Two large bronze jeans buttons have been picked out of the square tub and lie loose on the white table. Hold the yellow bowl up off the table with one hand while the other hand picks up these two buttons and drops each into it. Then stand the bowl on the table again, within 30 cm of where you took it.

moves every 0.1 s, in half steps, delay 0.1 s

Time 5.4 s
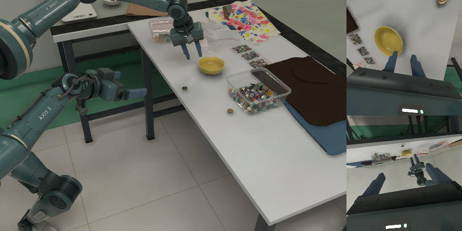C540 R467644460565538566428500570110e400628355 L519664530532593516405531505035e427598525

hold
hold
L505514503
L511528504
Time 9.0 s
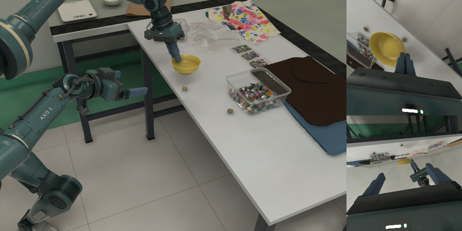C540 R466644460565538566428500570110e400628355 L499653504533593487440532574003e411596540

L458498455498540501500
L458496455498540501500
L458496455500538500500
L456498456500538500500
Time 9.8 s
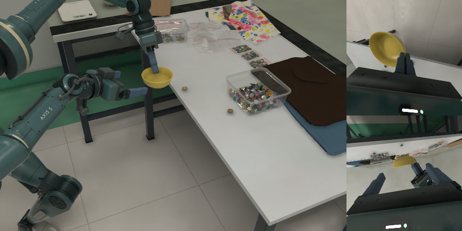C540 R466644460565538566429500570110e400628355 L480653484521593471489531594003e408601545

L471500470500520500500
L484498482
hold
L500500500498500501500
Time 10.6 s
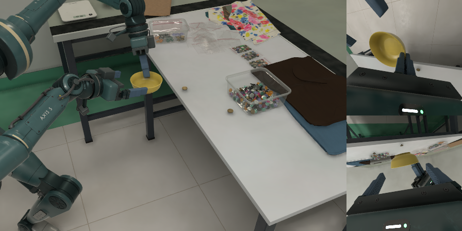C540 R467644461565538566429500570110e401628356 L476653480518593469497532595003e408602545

R534516536
R540520542e512498556
R538518541
R534518536
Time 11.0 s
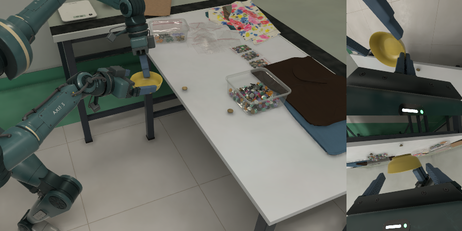C540 R475648469565538566428500570110e403628367 L476653480518593469497532595003e408602545

R528516529
R521514521
R512506511
hold
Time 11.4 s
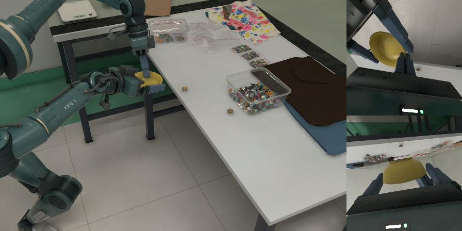C540 R479651473565538566428500570110e403629374 L476653480518593469497532595003e408602545

hold
hold
R500500500500500500481
hold
hold
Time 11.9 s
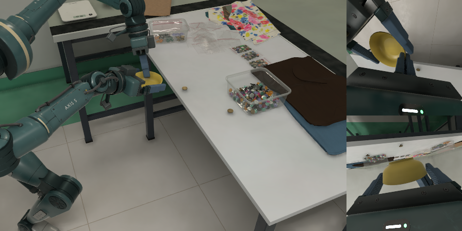C540 R479651473565538566428500570101e403629374 L476653480518593469497532595003e408602545

hold
hold
hold
R500500500500500500490
hold
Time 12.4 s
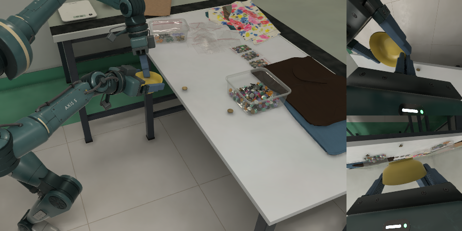C540 R479651473565538566428500570098e403629374 L476653480518593469497532595003e408602545

hold
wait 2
L500498500500500500533
L500494500
L500480500
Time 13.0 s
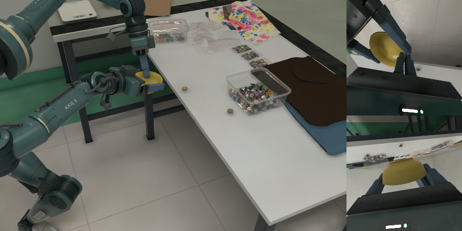C540 R479651473565538566428500570098e403629374 L476652480518593469497532595014e407601545

L505466503
L529460517508500503500
L554468535514500507500
L574490545518502511500
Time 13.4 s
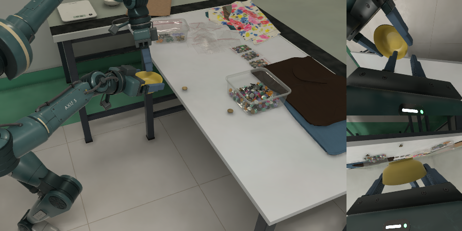C540 R479651473565538566428500570098e403629374 L481645484516595474496527596036e410595540

L579516551519502513500
L578542549521500511500
L569562546521500511500
L561576542521500511500
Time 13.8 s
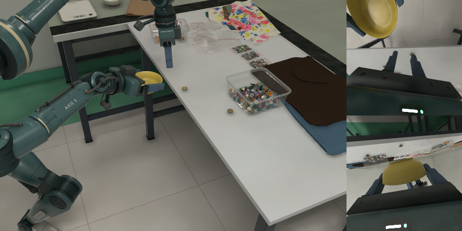C540 R479651473565538566429500570098e403629374 L497652493507599487496513599036e423593527

L554584538519500510500
L543584531517500507500
L534582526512500505500
L520566517508500503500
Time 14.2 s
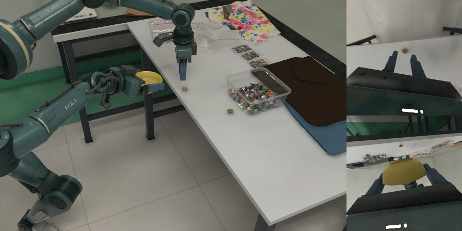C540 R479651473565538566428500570098e403629374 L507670499500600498496502600036e434601516

L508546506
L501522502
hold
hold
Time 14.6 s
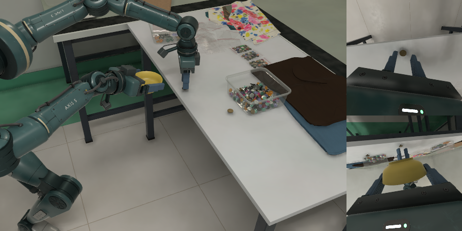C540 R479651473565538566428500570098e403629374 L508676500500600500496500600036e436604514

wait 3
L500504500
L500508497
L499510496
L499510496
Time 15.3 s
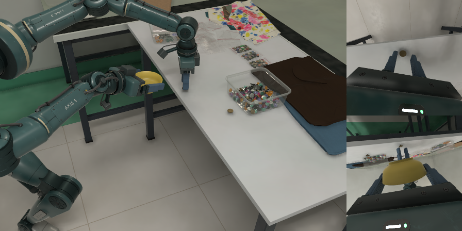C540 R479651473565538566428500570098e403629374 L508677500500600500495500600036e436604514

L499510498
L499510498
L497510497
L497510497
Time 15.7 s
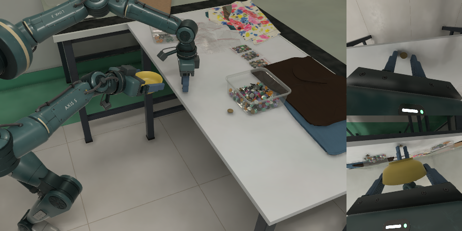C540 R479651473565538566428500570098e403629374 L508679499500600500496500600036e436605514

L502510499
L504508502
L506508500
L500500500
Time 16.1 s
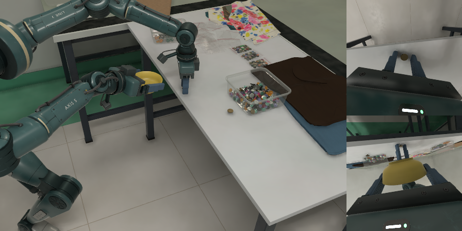C540 R479651473565538566428500570098e403629374 L508681499500600500496500600036e437606514

hold
hold
hold
hold
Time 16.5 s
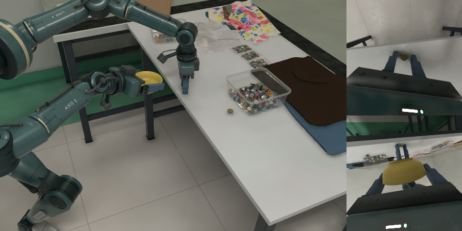C540 R479651473565538566428500570098e403629374 L508681499500600500496500600036e437606514

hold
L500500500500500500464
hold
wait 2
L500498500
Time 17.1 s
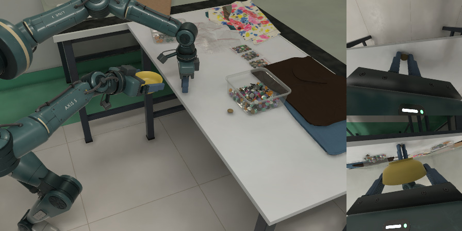C540 R479651473565538566428500570098e403629374 L508681499500600500496500600019e437606514

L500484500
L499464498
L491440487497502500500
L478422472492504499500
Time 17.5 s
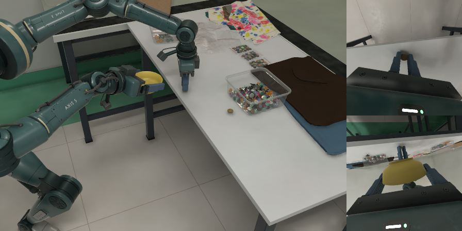C540 R479651473565538566428500570098e403629374 L507676499500600500496500600019e435602515

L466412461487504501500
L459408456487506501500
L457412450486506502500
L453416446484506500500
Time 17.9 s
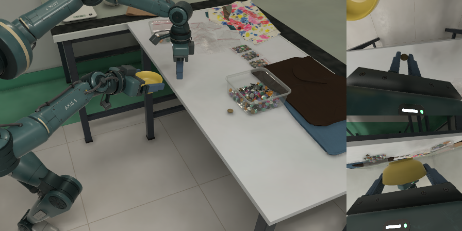C540 R479651473565538566428500570098e403629374 L500657491500600492499508600020e428594520

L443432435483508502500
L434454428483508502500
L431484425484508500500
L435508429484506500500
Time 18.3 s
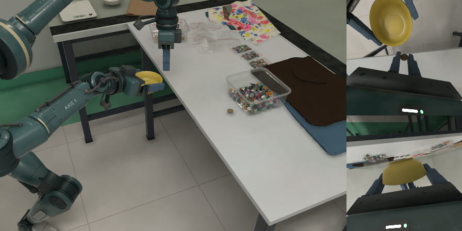C540 R479651473565538566428500570098e403629374 L487645477499598480504520598020e422590526

L456530453489504499500
L482538479494502500500
L495530494
hold
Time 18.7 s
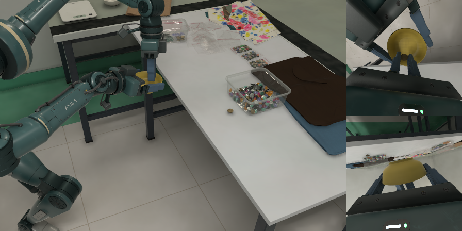C540 R479651473565538566428500570098e403629374 L480651469499597474507526596018e421592529

hold
hold
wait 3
R500498500 L500498500
Re500504500 Le498504494
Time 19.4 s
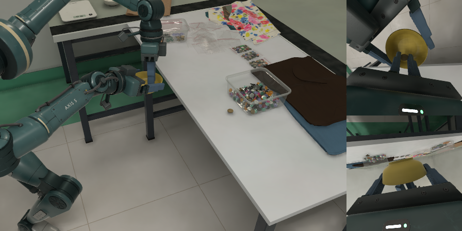C540 R479651473565538566428500570098e403629374 L480651469499597474507526596018e421592529

Re500508500 Le495512494
Re500510500 Le496520495
Re500510500 Le496522495
Re498512501 L500498500e498526494
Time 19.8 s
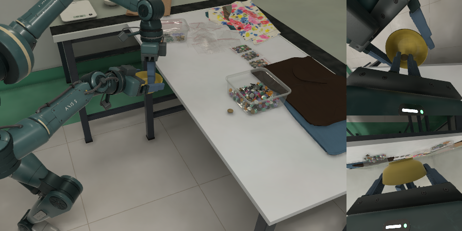C540 R479650473565538566428500570098e403631374 L480651469499597474507526596018e420595528

Re498516501 Le496528493
Re498516501 Le496528493
Re497518503 Le498528491
R502500499e497518503 L501500502e498528491
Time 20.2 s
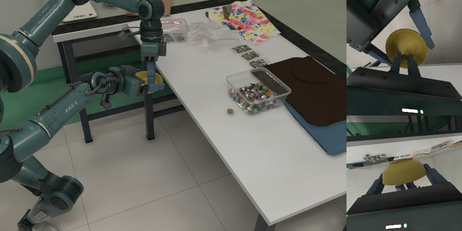C540 R479650473565538566428500570098e403634374 L480651469499597474507526596018e419601526

Re498518504 Le498526491
Re498514504 Le499522493
Re498512504 Le499516493
R500500500 L500502500
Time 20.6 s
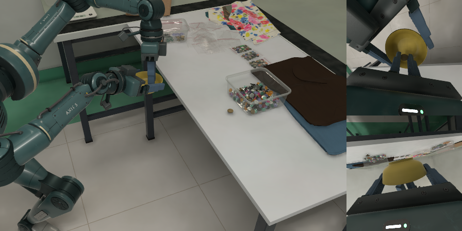C540 R479650473565538566428500570098e403637375 L480651469499597474507526596018e418606525

R500502500e498506501 Le500508497
hold
hold
hold
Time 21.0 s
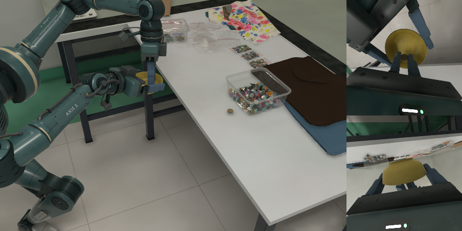C540 R479651473565538566428500570098e402638375 L480651469499597474507526596018e418607525

hold
hold
L500500500500500500517
L500496500
R499500498 L503480500
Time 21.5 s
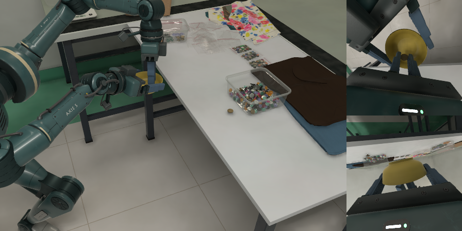C540 R479651473565538566428500570098e402638375 L480651469499597474507526596028e418607524

R496500495 L511464501500500497500
R495500494 L541462498502498490500
R493500492 L577474499505496482500e532500461
R493500492 L602492498507494475500e540508454
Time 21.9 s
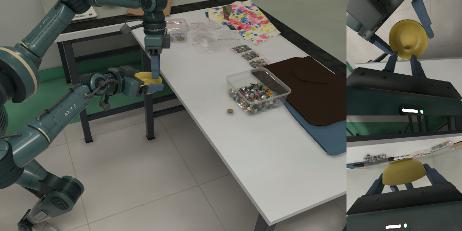C540 R478651472565538566428500570098e402638373 L488644469505597476508524597035e421605519

R492500491 L613508499508494469500
R491500489 L612518500509494465500
R487500488 L605526501511494464500
R487500488 L598530502511492464500
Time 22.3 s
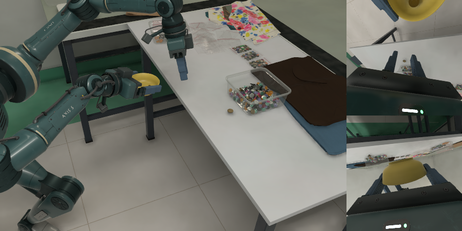C540 R476651470565538566428500570098e402638370 L510647468528594482508516598035e428607510

R488500486 L596532501510492462500
R487500488 L595534502510494462500
R489500488 L594538501511494461500
R489500491 L591550500511494464500
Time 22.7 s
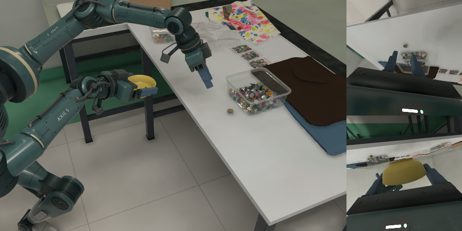C540 R474650467565538566428500570098e402638366 L530654468552585491506507600035e433611504

R492502491 L585562500509494465500
R493502492 L571574502506494471500
R495500494 L551576501506496476500
R495498497 L530566501504498486500
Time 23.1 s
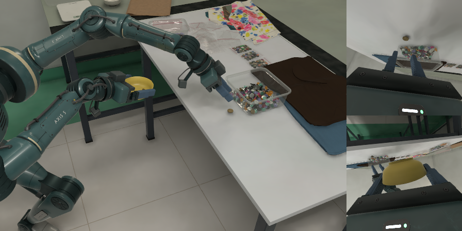C540 R472651466565538566428500570098e401638364 L545668468568573497503501600035e438618499

R496500495 L513550499
R497500497 L506526500500500497500
hold
hold
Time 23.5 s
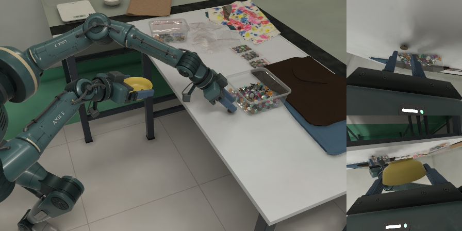C540 R472651465565538566428500570098e401638363 L547675468571571498502500600035e440621498

hold
L497502500
L496504498
L496506495
L496508495
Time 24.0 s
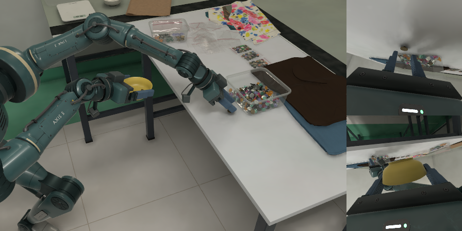C540 R472651465565538566428500570098e401638363 L546675468571571498502500600035e439621498

L496510495
L497508497e501504504
L496508495e502506506
L496510498
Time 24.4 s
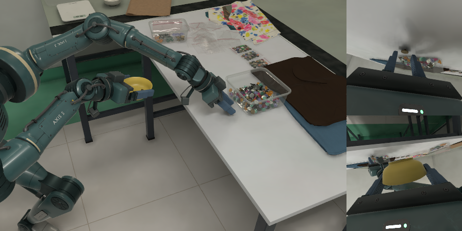C540 R472650465565538566428500570098e401638363 L545677467571571498503500600035e440621498

L499508498
L503506500
L507504499
L510504499
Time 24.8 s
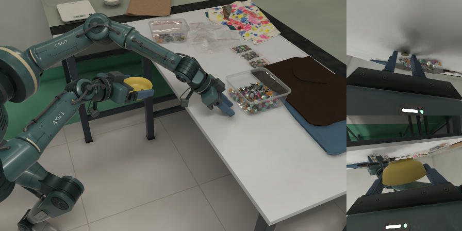C540 R472651465565538566428500570098e401638363 L545678467571571498503500600035e440622498

L510504502
L510504502
L510506502e507518499
L510506499e507518499
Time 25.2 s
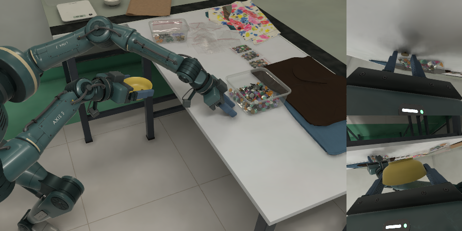C540 R471650465565538566428500570098e401638363 L547679467571571498502500600036e441625497

L510508502e507516499
L510510502e506514498
L500502500
L500502500500500500500
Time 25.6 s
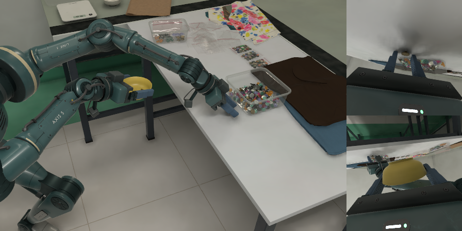C540 R471650465565538566428500570098e401638363 L548679467570571498502500600035e442626497

hold
R500498500
hold
hold
L500502500500500500464
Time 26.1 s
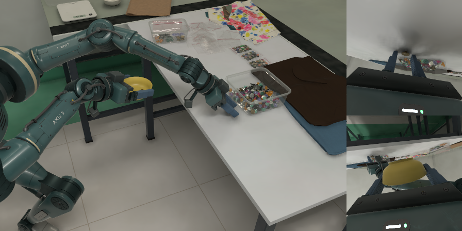C540 R472650465565538566428500570098e401638363 L548679467571571498502500600036e442626497

hold
hold
hold
hold
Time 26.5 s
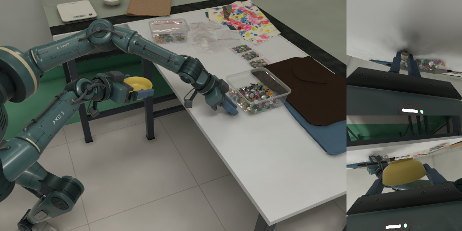C540 R472650465565538566428500570098e401638363 L548679467571571498502500600008e442626497

hold
hold
L500488500
L498470501
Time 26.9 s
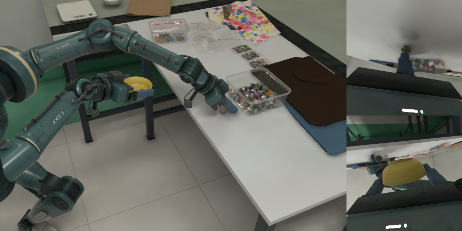C540 R472650465565538566428500570098e401638363 L548678467570571498502500600000e441626497

L486442499498500504500
L470422497496502511500
L452414494496504517500
L438416496494504521500
